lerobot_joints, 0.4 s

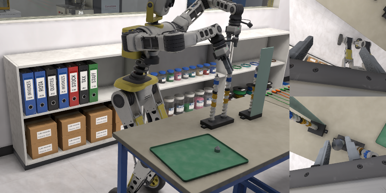R joints 100 18 -88 100 -107 84 71, 493 7 282, 48 10 -87, 21 -98 0, 35. L joints -19 126 29 109 124 -84 32, 378 317 332, 0 0 -100, 0 -100 0, 110. Torso joints 398. Base. Camera 1030 -1572 741, -51 78 -36, 83 56 4
{"right_j1.pos": 100.2, "right_j2.pos": 17.9, "right_j3.pos": -88.1, "right_j4.pos": 99.5, "right_j5.pos": -107.3, "right_j6.pos": 83.6, "right_j7.pos": 70.9, "right_grip.pos": 31, "left_j1.pos": -18.8, "left_j2.pos": 126.3, "left_j3.pos": 28.7, "left_j4.pos": 109.0, "left_j5.pos": 124.0, "left_j6.pos": -84.0, "left_j7.pos": 32.3, "left_grip.pos": 100, "t1.pos": 397.6, "forward.pos": 0.0, "left.pos": 0.0, "turn_left.pos": 0.0}

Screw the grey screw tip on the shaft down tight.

{"right_j1.pos": 99.8, "right_j2.pos": 12.9, "right_j3.pos": -85.6, "right_j4.pos": 84.7, "right_j5.pos": -93.6, "right_j6.pos": 90.2, "right_j7.pos": 60.0, "right_grip.pos": 31, "left_j1.pos": -18.8, "left_j2.pos": 126.3, "left_j3.pos": 28.7, "left_j4.pos": 109.0, "left_j5.pos": 124.0, "left_j6.pos": -84.0, "left_j7.pos": 32.3, "left_grip.pos": 100, "t1.pos": 397.6, "forward.pos": 0.0, "left.pos": 0.0, "turn_left.pos": 0.0}
